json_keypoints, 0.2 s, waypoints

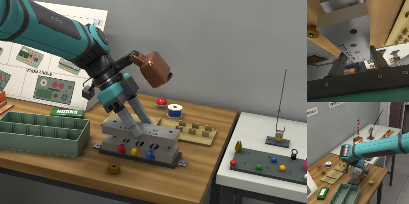R 624 38 79, 24 -58 -78, 93 37 0, 56. Camera -188 -631 581, 73 57 -39, 64 -77 6
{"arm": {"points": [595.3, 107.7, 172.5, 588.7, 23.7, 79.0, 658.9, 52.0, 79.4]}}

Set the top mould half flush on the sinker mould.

{"arm": {"points": [594.7, 108.1, 168.1, 593.1, 25.9, 74.7, 653.8, 50.4, 75.0]}}
